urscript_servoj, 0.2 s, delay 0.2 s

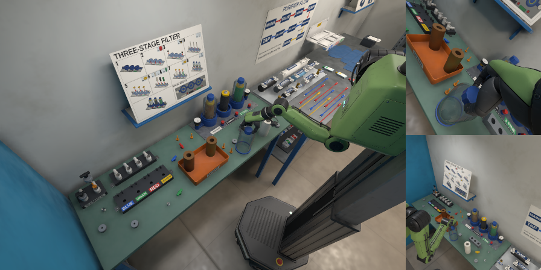R joints -11 -5 120 -72 -7, 413 -127 183, 0 0 -100, 100 9 0, 23, tips 15 20 124, 15 71 125, 6 45 63, -10 43 56. Torso joints 936. Base. Camera 323 649 1010, 27 -58 -77, -89 -46 3
servoj([-0.1989, -0.0813, 2.0949, -1.2539, -0.1308])
rq_move(195)
set_thumb([0.015, 0.020, 0.124])
set_index([0.015, 0.071, 0.125])
set_middle([0.006, 0.045, 0.063])
set_ring([-0.010, 0.043, 0.056])
set_torso([0.936])
set_base([0.000, 0.000, 0.0000])

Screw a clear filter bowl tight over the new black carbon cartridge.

servoj([-0.1127, -0.0617, 2.2396, -1.4831, -0.0999])
rq_move(235)
set_thumb([0.016, 0.036, 0.120])
set_index([0.017, 0.054, 0.121])
set_base([0.000, 0.000, 0.0002])
